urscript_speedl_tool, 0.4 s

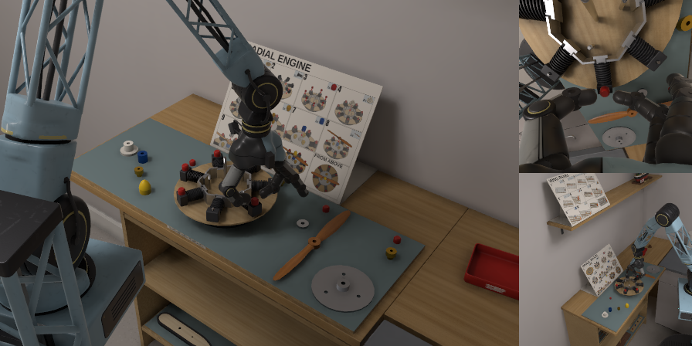R 0 849 1072, 0 100 -1, 87 1 50, 24, tips 0 -26 158, 30 106 170, 0 22 160, -30 108 170. Base. Camera 1844, 1 59 81, 100 -1 0

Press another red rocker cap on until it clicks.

speedl(in_tool([-0.001, 0.045, -0.019, 0.00, 0.00, 0.00]), a=5)
rq_move(215)
set_thumb([0.000, 0.000, 0.000])
set_index([0.000, 0.025, -0.017])
set_middle([0.000, 0.000, 0.000])
set_ring([0.000, 0.022, -0.018])
set_base([0.000, 0.000, 0.000])
